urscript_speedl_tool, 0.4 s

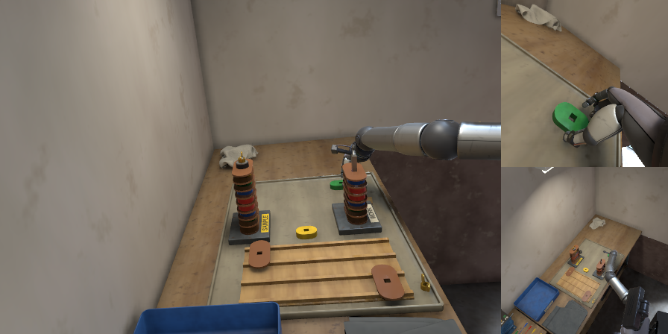R 233 583 1249, -29 96 3, 10 0 99, 36, tips 13 6 105, 13 72 106, 5 37 62, -8 34 55. Base. Camera 622, -4 38 92, 99 11 0

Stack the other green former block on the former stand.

speedl(in_tool([-0.004, -0.001, 0.014, 0.00, 0.00, 0.00]), a=5)
rq_move(158)
set_thumb([0.000, 0.005, 0.000])
set_index([0.000, -0.005, 0.000])
set_middle([0.000, 0.000, 0.000])
set_ring([0.000, 0.000, 0.000])
set_base([0.000, 0.000, 0.000])
